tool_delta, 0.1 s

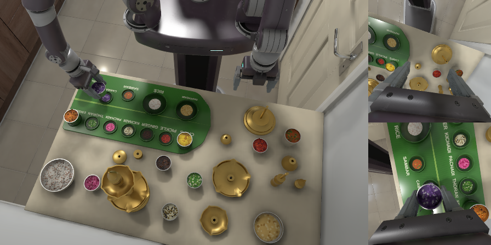R -337 934 547, 32 94 -8, -22 0 -98, 54. L 206 772 460, 0 100 0, 100 0 -9, 94. Base. Camera 1007, -1 92 40, 100 1 0

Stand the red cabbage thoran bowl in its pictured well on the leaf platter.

R502501525500500500490 L500500500
